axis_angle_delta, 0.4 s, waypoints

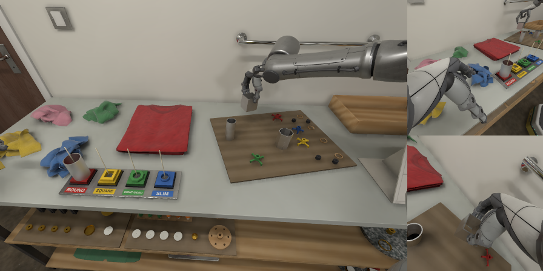R 774 -392 156, 2 -1 -100, 100 8 2, 46, tips 13 18 134, 26 80 135, 7 80 135, -11 45 61. L 639 490 147, -26 -43 -87, -85 53 0, 104, tips 9 10 133, 25 -112 135, 7 -113 135, -11 -113 131. Base. Head -15 40. Camera 138 -21 537, 74 -20 -64, -26 -97 0

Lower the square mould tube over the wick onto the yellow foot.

right position: -2.8 9.8 2.1; rotation: 0.09 0.08 -0.99 3.5; gripper: 3.1; thumb: 0.1 1.2 -0.2; index: -0.1 -0.6 0.0; middle: 0.0 -0.6 -0.1; ring: 0.0 0.1 -0.1
left position: 0.0 0.0 0.0
base: 0.0 0.0 0.0
